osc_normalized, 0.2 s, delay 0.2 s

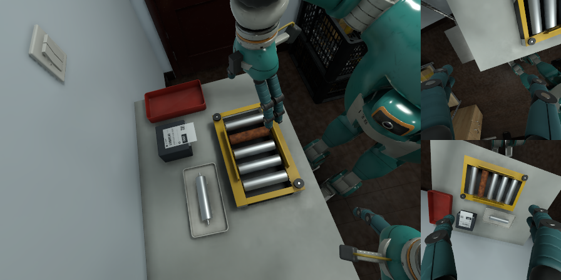R 459 -181 1165, 0 0 -100, 0 100 0, 126, tips 0 -75 146, 12 74 147, -12 74 147. L 471 168 1088, 0 1 -100, -68 -73 -1, 126, tips 0 75 145, 12 -74 147, -12 -74 147. Base. Camera 634 30 1547, -12 -41 -90, -84 52 -13

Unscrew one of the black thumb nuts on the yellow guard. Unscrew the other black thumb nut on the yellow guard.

[0.000, 0.000, 0.000, 0.000, 0.000, 0.000, -1.00, 0.000, 0.000, 0.000, 0.000, 0.000, 0.000, 0.000, 0.000, 0.000, -0.007, -0.006, -0.003, 0.001, 0.002, -0.212, -1.00, 0.000, 0.000, 0.000, 0.000, 0.000, 0.000, 0.000, 0.000, 0.000, 0.000, 0.000, 0.000]
